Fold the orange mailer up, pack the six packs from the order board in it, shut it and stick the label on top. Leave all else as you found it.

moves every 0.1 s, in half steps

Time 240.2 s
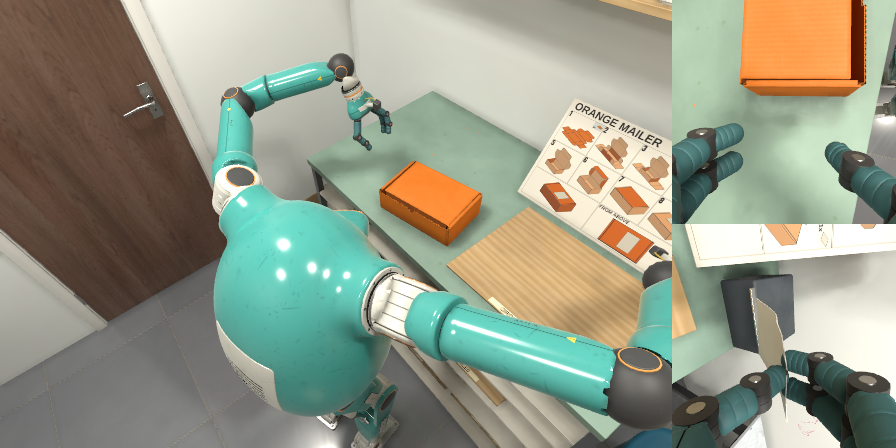C549 R664699365576556533548417530000t500495643i512506646m488505646e573639295 L505698504536592487431517430060t500539646i512463647m488462646e412657500

R408454488492498513500
R402468521493496511500
R404482551495496509500
R409494573497494504500
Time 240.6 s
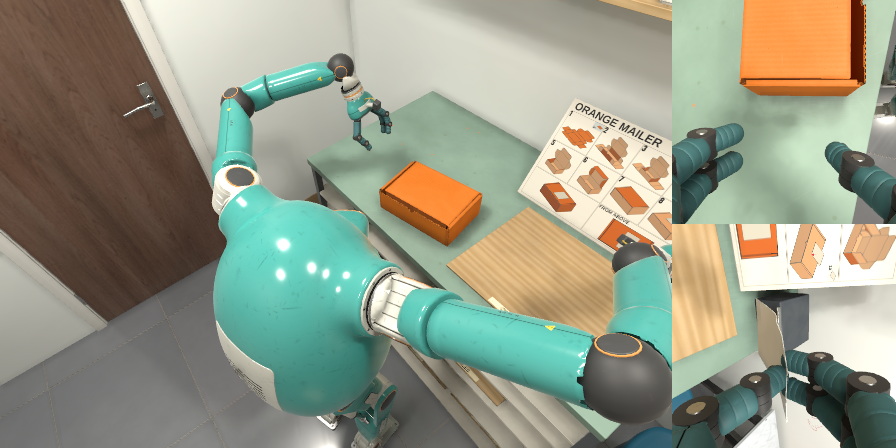C549 R643692368571563531553423535000t500495643i512506646m488505646e563626293 L505698504536592487431517430060t500539646i512463647m488462646e412657500

R412502582500494502500
R414504584500494502500
R415502586500494502500
R417502586
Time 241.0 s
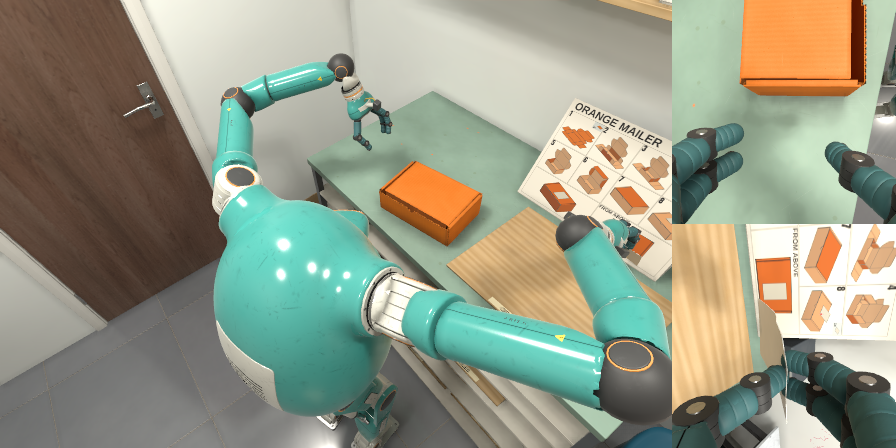C549 R625692386569564534553424538000t500495643i512506646m488505646e572636296 L505698504536592487431517430060t500539646i512463647m488462646e412657500

R416504584500496500500e578612552
R414504584500494500500
R415502586498494500500
R415506586498496500500
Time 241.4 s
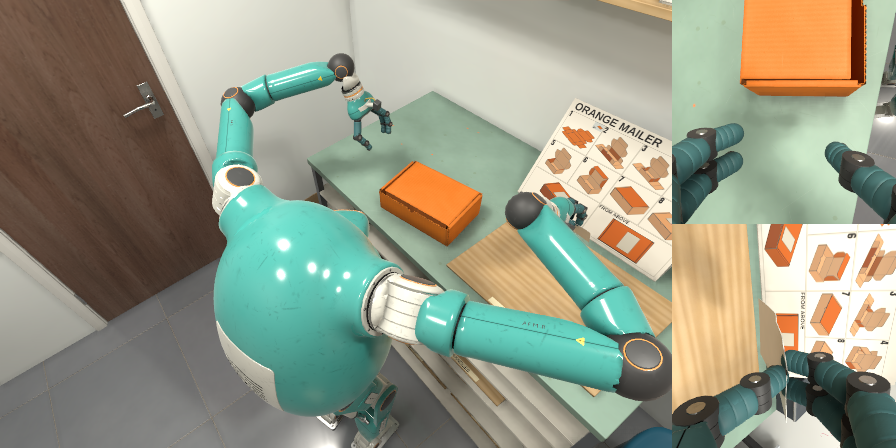C549 R606693405567565537552424540000t500495643i512506646m488505646e587659312 L505698504536592487431517430060t500539646i512463647m488462646e412657500

R415504586498496500500
R412504584498494502500
R412504584500494502500e511514640
R412504584500496500500e500474633
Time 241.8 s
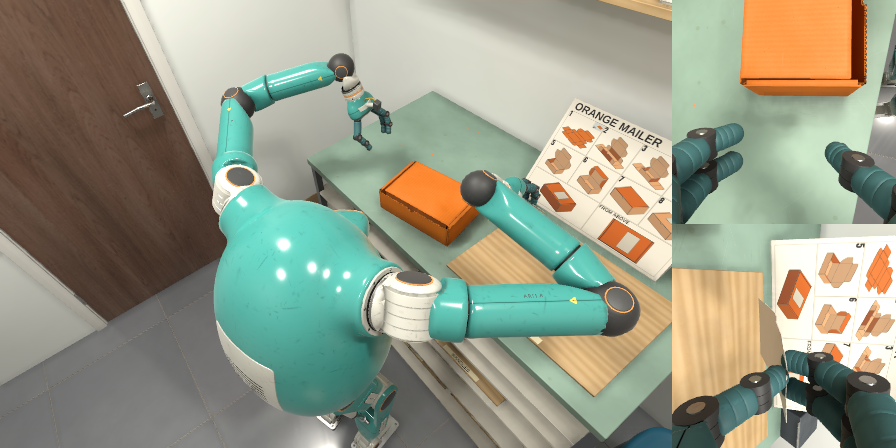C549 R590694421565565538551425542000t500495643i512506646m488505646e593670341 L506698504536592487431517430060t500539646i512463647m488462646e412657500

R412502584500494500500t500524486m500475486e487448631
R413500586500494500500e476434624
R414508584498494502500e466430620
R414502584498494502500e453424613
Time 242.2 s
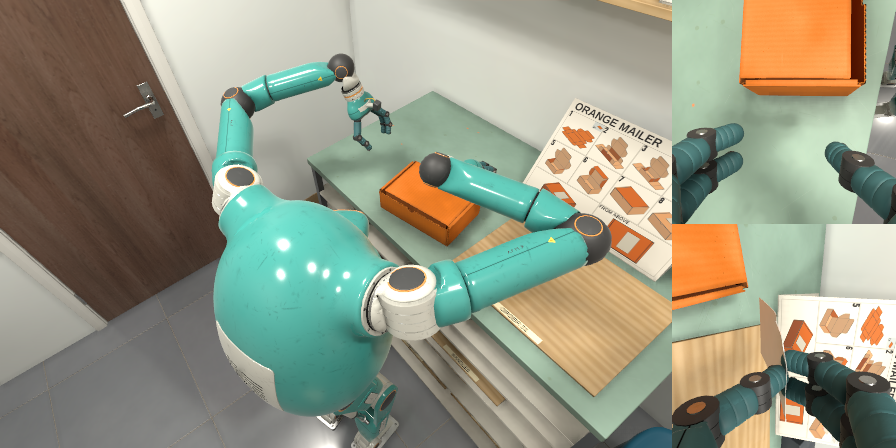C549 R569694442564565541549424544000t500495643i512506646m488505646e588657369 L505698504536592487431517430060t500539646i512463647m488462646e412657500

R412504584498494502500e440422607
R414502582500494502500e435442600
R420502577500494502500e437476587
R436504561
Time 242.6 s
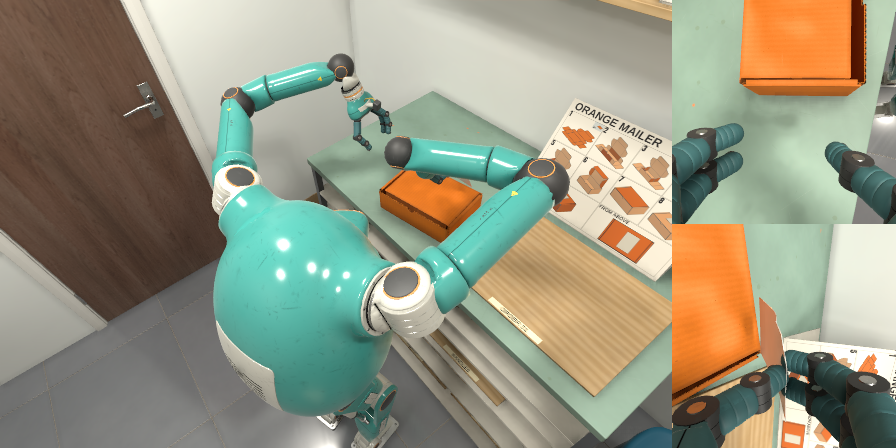C549 R551695459562566543547425546000t500495644i512506646m488505646e575646391 L505699504536592487431517430060t500539646i512463647m488462646e412657500

R455498544500496502500
R477500521
hold
R500500500
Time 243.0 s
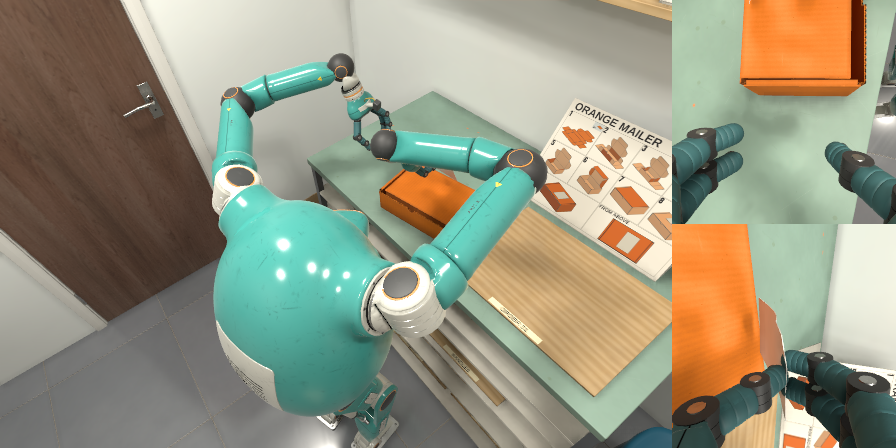C549 R545695465561566544547426547000t500495644i512506646m488505646e569646397 L505698504536592487431517430060t500539646i512463647m488462646e412657500

hold
R500504500 Lt500496500i500504500m500504500
R500516498 Lt500488500i500512500m500512500
R501532496 Lt500488500i500512500m500512500
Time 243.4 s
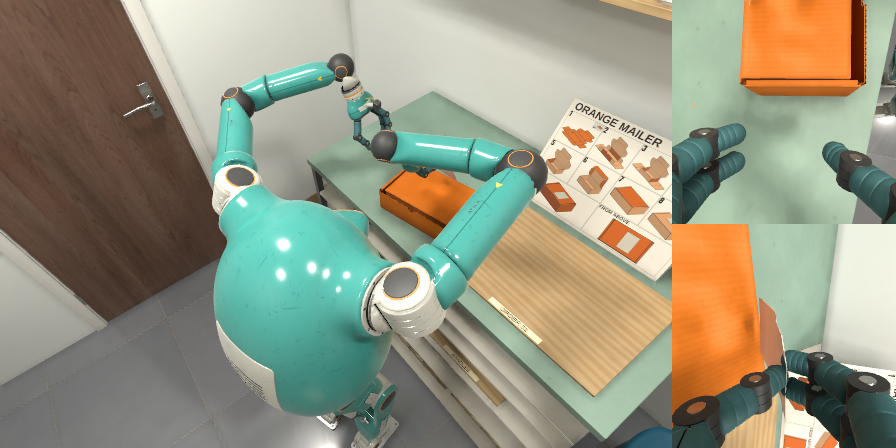C549 R545697465561566544547426547000t500495644i512506646m488505646e570647397 L505698504536592487431517430053t500535646i512466647m488465647e412657500

R501542494 Lt500488500i500512500m500512500
R497542492 Lt500487500i500512500m500512500
R490540489 Lt500488500i500512500m500512500
R486538484502500498500m500475485e493508509 Lt500496499i500503499m500503499
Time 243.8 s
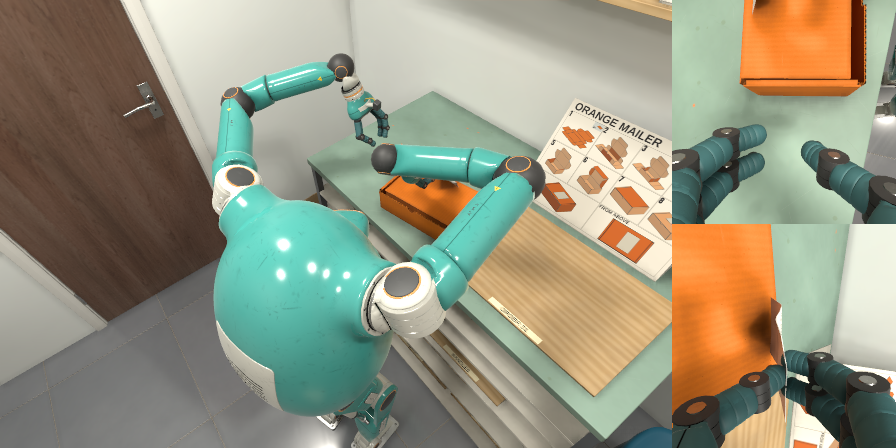C549 R544705464561566544547426547000t500494644i512506646m488504646e570652398 L505698504536592487431517430022t500519646i512481647m488480647e412657500

R481536480t500525484e487492512 Lt500486494i500511496m500511496
R479532481502500498500e482484515 Lt500497499i500502499m500502499
R481530482502500498500e482486515 L506500497500500498500t500489496i500509498m500509498
R486528484e486498514 L515504492499500496500t500484492i500513495m500513495
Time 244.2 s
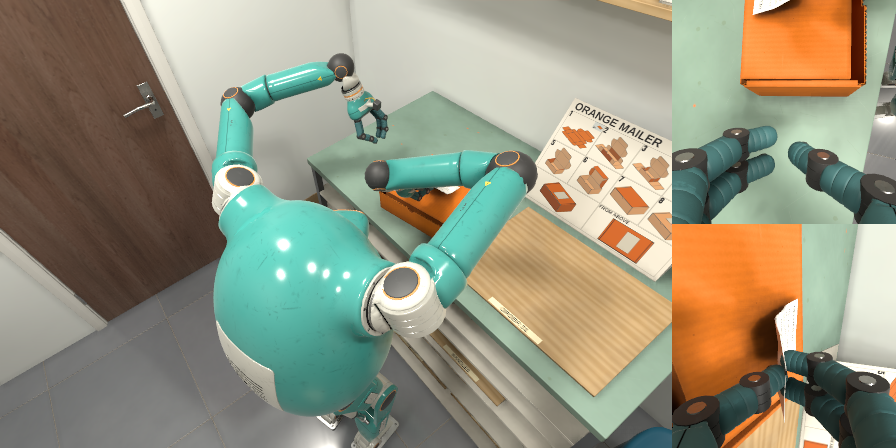C549 R540712460562564545545424546000t500494644i512506646m488504646e566649401 L506698504536592487431517430007t500511643i512487645m488486645e412657500

R490520489e493506509 L540510481497502492500t500502501i500498501m500498501
R495514495500500500500 L563512469494504487500t500498500i500502500m500502500
R497510496 L576512462494504485500t500512506i500493504m500493504
R497510496 L576514462494504483500
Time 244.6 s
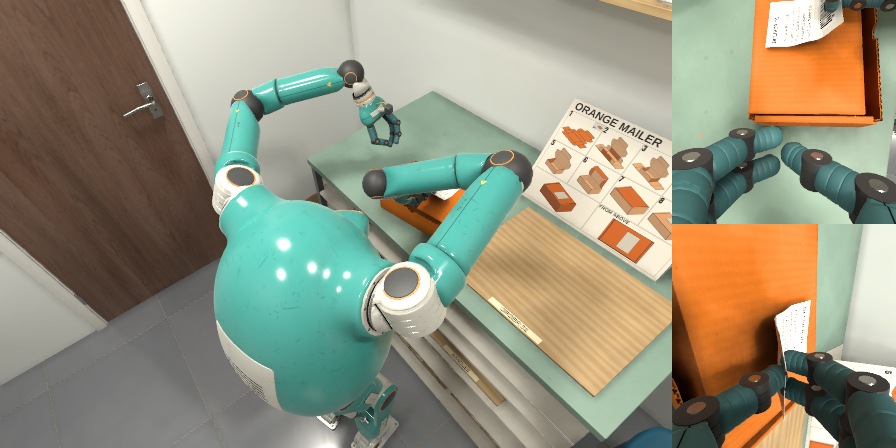C549 R539716458562564545545423546000t500494644i512506646m488504646e565651402 L518700498543589483431521431000t500507642i512491645m488490644e419661501

R496510497 L576514462494504483500i500495502
R496510497 L576514462494504483500
R497510496 L575518460494502483500
R497510496 L571522458494502485500
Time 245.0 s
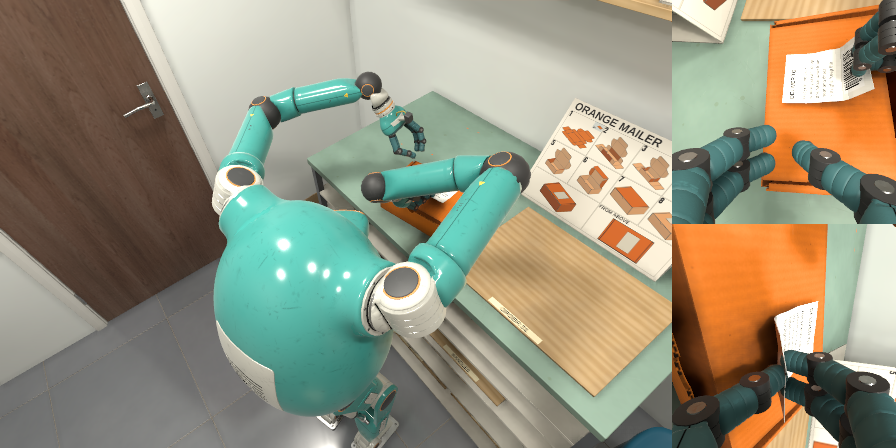C549 R538718457562564545545423546000t500494644i512506646m488504646e565652403 L534704490553582478432526432012t500515645i512486647m488486646e430668501

R497508496 L560534454497502490500
R498508498 L552546449
R498508498 L545552446500500498500
R498508498e493490505 L539554446e537522489
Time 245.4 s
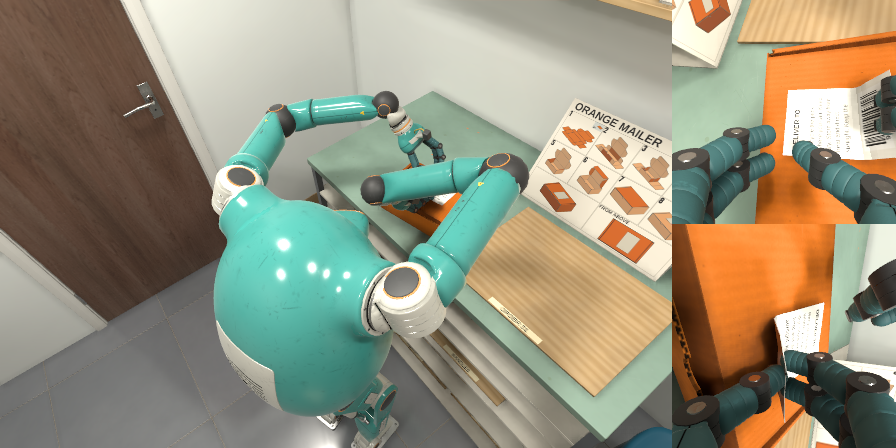C549 R538720457562564545545424546000t500494644i512506646m488504646e564654404 L545711480556579476432528432012t500515645i512486647m488486646e440674499

R500506500e489482506 L529548460
R500504500e490482503 L517538476
L507530489
L501524496
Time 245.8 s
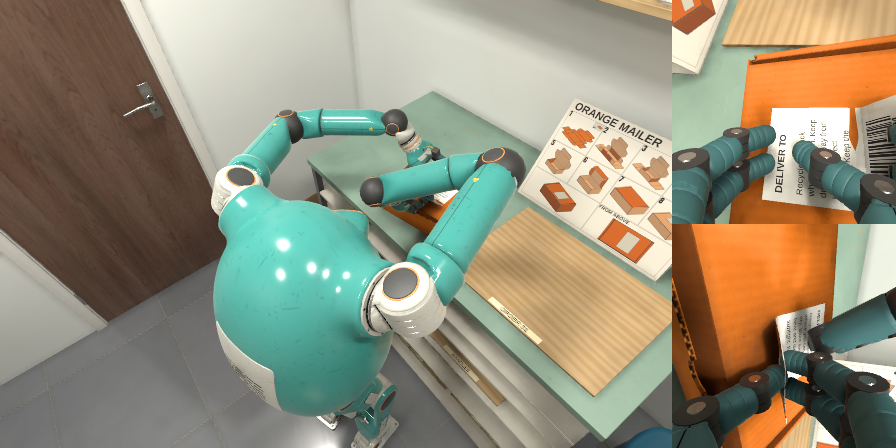C549 R538720457562564545545423546000t500494644i512506646m488504646e563650404 L551721473557579476432528432012t500515645i512486647m488486646e444678497

L500518500
L500516502
Lt500503502
hold
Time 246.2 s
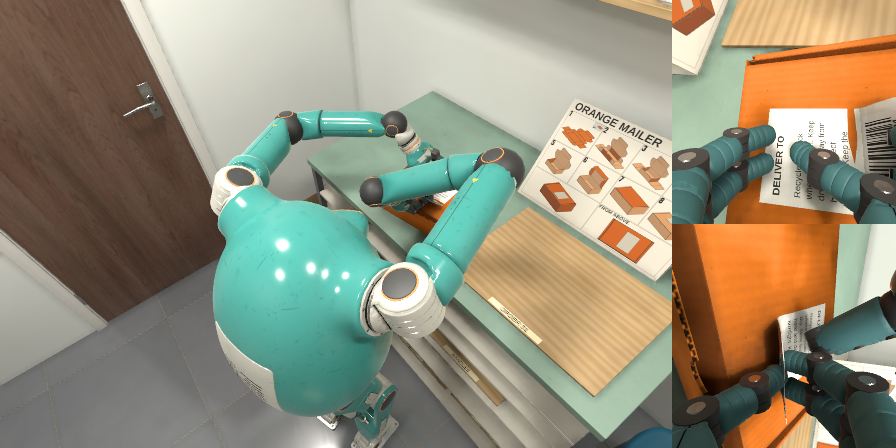C549 R537721457562564545545423546000t500494644i512505646m488504646e562650404 L551721472557578476433528432010t500513644i512486647m488485646e444678497

Rt500519489i500483491m500481489 Lt500504502
R504498503t500507497i500494497m500493497 Lm500501500
R507494505t500499500i500501500m500501500 Lt500505502
R509490505t500498500i500502500m500502500 Lt500506503
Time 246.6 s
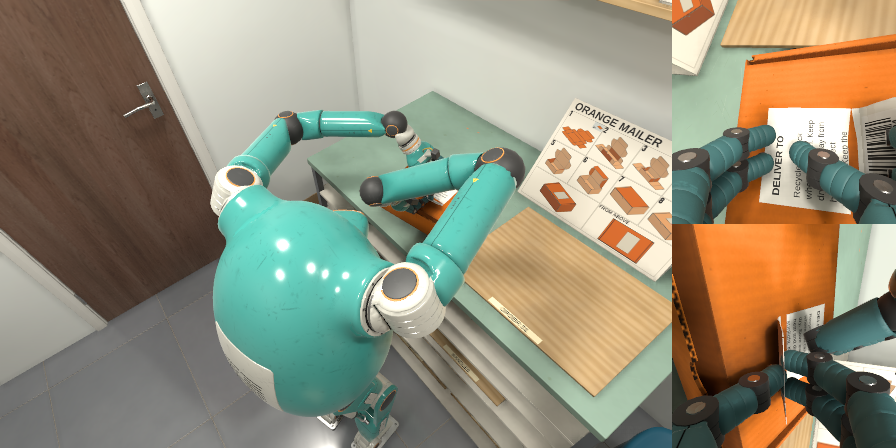C549 R537721457562564545545424546000t500493644i512506646m488505646e563650404 L551721472557578475433528432010t500513644i512486647m488485646e444678497

R509488507t500497500i500503500m500503500 Lm500502500
R509488507t500496500i500505500m500504500 Lt500507503
R509488507t500486500i500516501m500514500 Lt500507503
R509490505t500477500i500527502m500520501 Lm500499500
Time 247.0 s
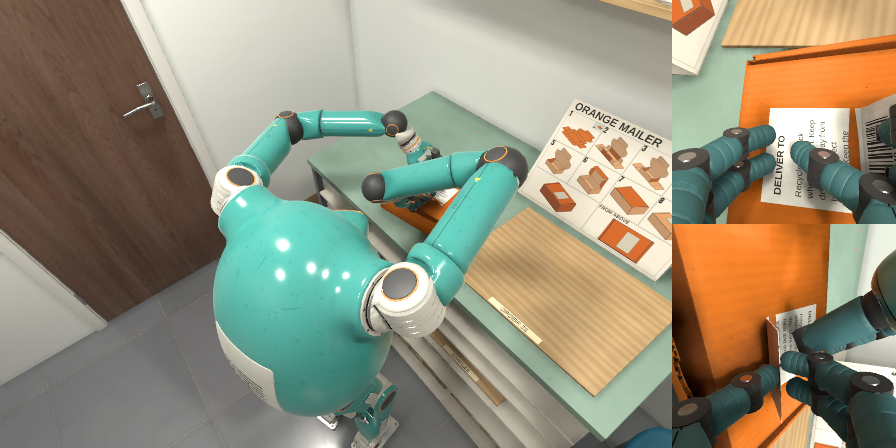C549 R539718458562564545545424546005t500486645i512506643m488511646e563649403 L551721473557578475432528432010t500514645i512486647m488487646e444678497

R507490505t500476499i500532502m500517500 Lt500507503m500499500
R502492502t500480499i500532502
R494494497i500529502
R486498488i500505501m500502500 Lt500509503
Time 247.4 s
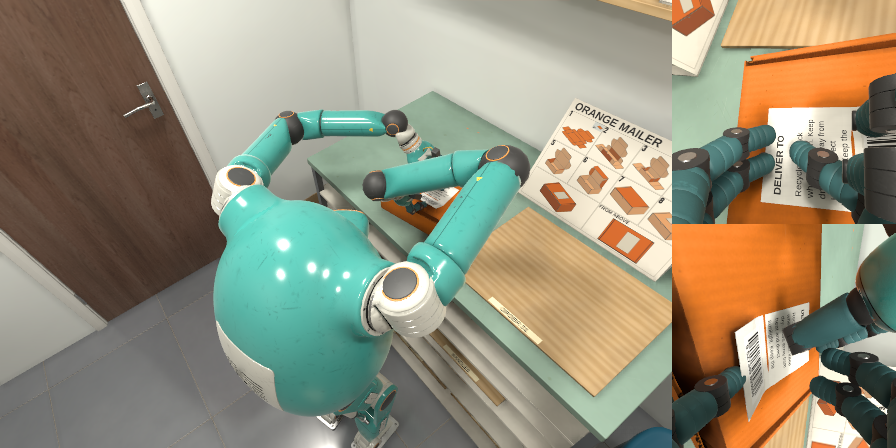C549 R539717458563563545545423545053t500463644i512538645m488527646e564648403 L551721473557578475432528432010t500513645i512486647m488486646e444678497

R482500484t500498500i500492501
R481500482t500499500i500488501 Lt500508503
R481500482t500501501i500491501
Rt500501501i500495500
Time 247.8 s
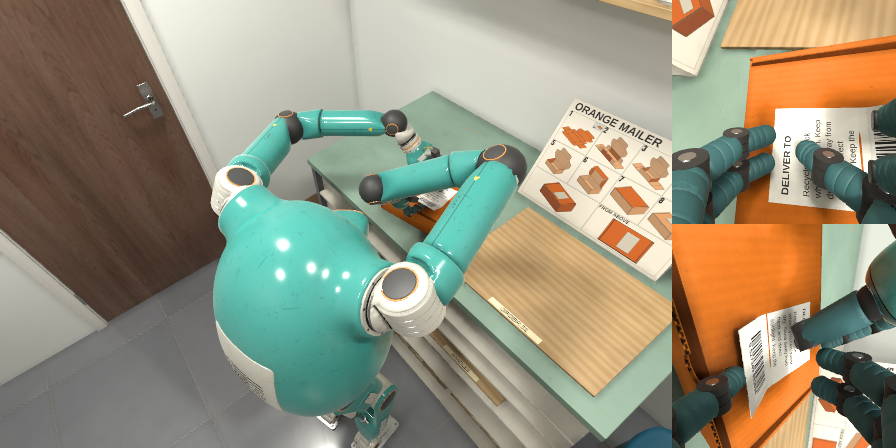C549 R537717456563563546545423545048t500464645i512530647m488528647e563648404 L551721472557578475432528432015t500518646i512486647m488486646e444678497

R489498491t500502500
Rt500502500 Lt500504502
Rt500505500 Lt500505502
Rt500505500 Lt500505502
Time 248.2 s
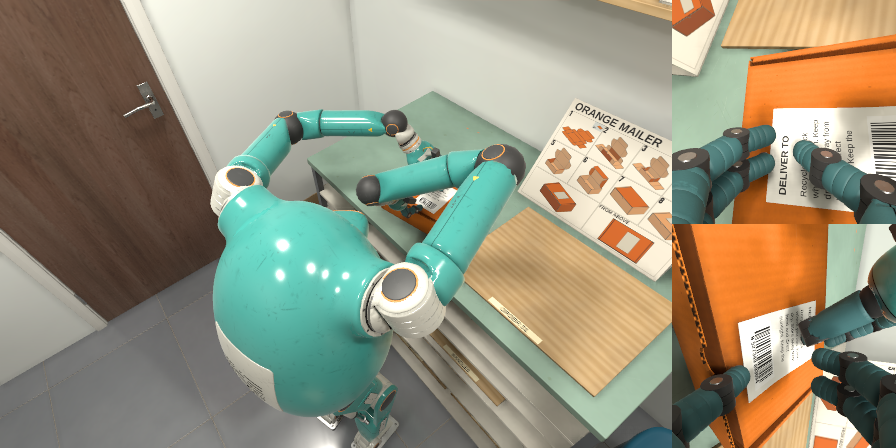C549 R535717454562564546545423546044t500467645i512528646m488528647e562648404 L551721472557578475432528432012t500515646i512486647m488486646e444678497

R502502502500500500500
hold
hold
R502500502
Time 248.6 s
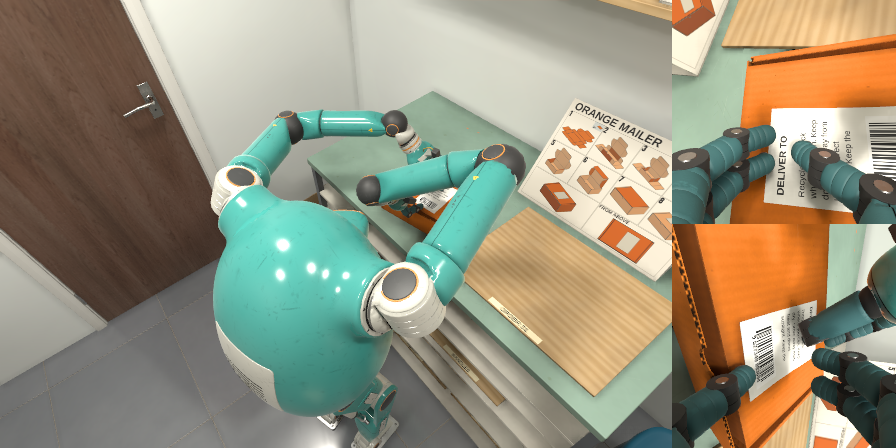C549 R535717454562564546545423546041t500470645i512528646m488528647e562648404 L551721472557578475432528432011t500514645i512486647m488486646e444678497

R501492496500498502500 Lt500507503
R498480484501494508500
R504472471503484520500 L500514502t500508503
R521474459506470533500 L500512502502498502500
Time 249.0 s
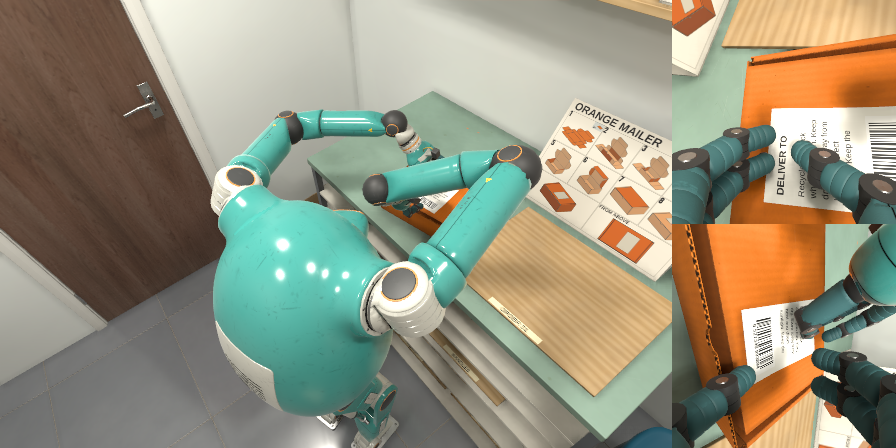C549 R536713450551569552549427548041t500470645i512528646m488528647e567645399 L551721473557578475433528432011t500514645i512486647m488486646e444678497

R539476446507464539500 L500512500503498506500
R552476439503468540500 L498510500505496509500t500508502
R564472437499476534500 L498510498508496517500
R574470438494486527500 L498510498511496525500
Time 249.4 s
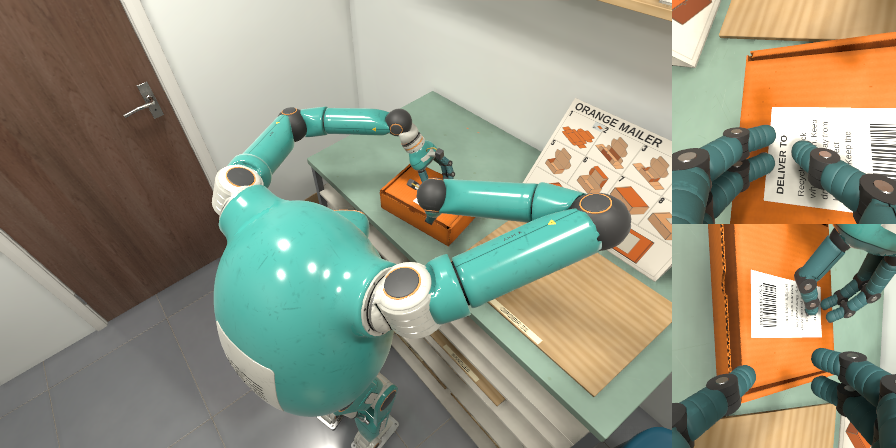C549 R545708439523577560555439557041t500470645i512528646m488528647e588641361 L551721472553582479433526431011t500514645i512486647m488486646e446675496

R582468437489494524500e507470328 L498508500512494529500
R584468436487496522500e489474344 L496510501512494529500
R584466436489496522500e477484360 L496510501514494530500t500508502
R585468438489496522500e472492383 L496510501514494530500
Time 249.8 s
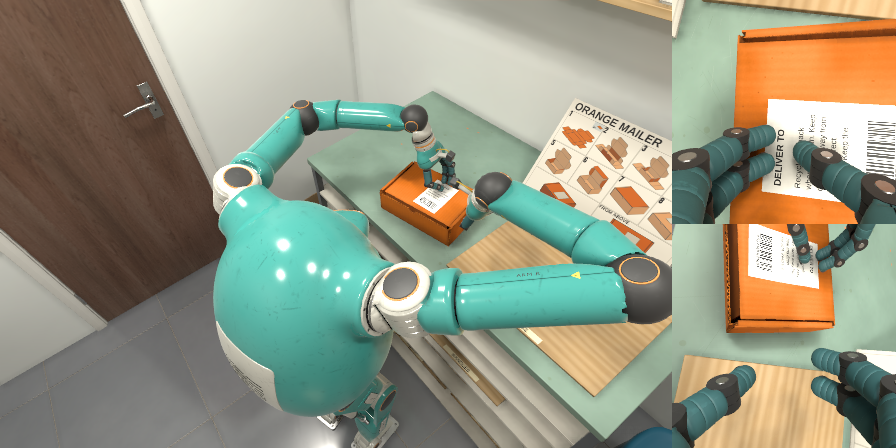C549 R564700423505584554562455564041t500470645i512528646m488528647e586636326 L551721472534593490431518430012t500515645i512486647m488486646e457669493

R577472443489496520500 L496510501512494529500
R559478456490496515500 L496508501509494523500t500508503
R536486471493498509500 L496508501506496515500
R517494488497498504500 Lt500507503
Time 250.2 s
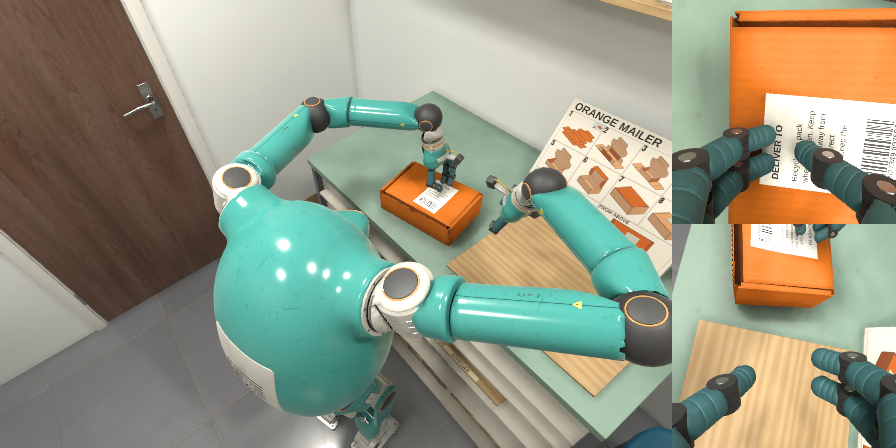C549 R574696415496587549565465567041t500470645i512528646m488528647e582636312 L551721472522597496431513428014t500517646i512486647m488486646e465664489

Lt500506502
hold
Lt500505502
L494508499501500504500t500514501i500492500m500492500
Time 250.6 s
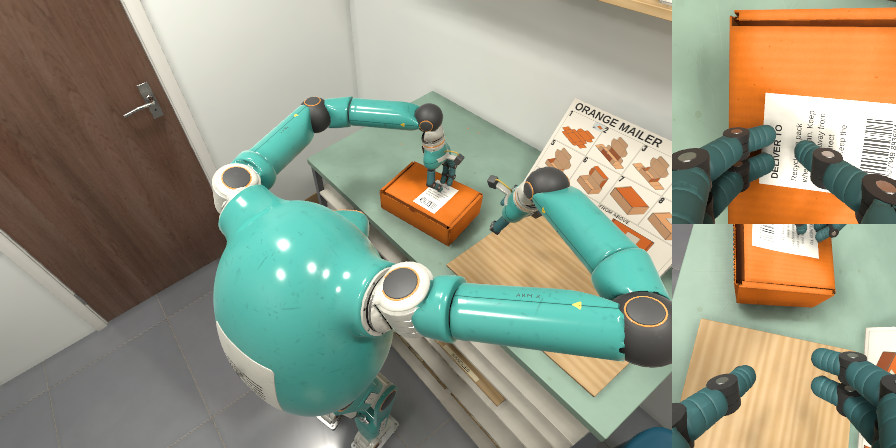C549 R575696414495587549565466568041t500470645i512528646m488528647e582636312 L551721472522598496431513428014t500517646i512486647m488486646e465664489

L487508494497500506500t500524500i500484500m500484500
L482508486495502507500t500535498i500477500m500477500
L480508483495502507500t500542496i500473500m500473500
L481508482495500505500t500541494i500477500m500476500
